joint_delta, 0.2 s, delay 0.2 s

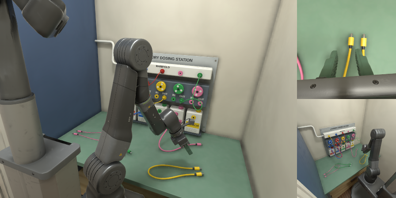R joints 26 24 124 -78 20 108, 409 -269 126, 25 -49 -83, -88 -47 1, 33. Torso joints 416. Base. Camera -345 -300 663, 89 31 -35, 34 -94 4

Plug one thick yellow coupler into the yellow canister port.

R605614503175549878500 B500500500
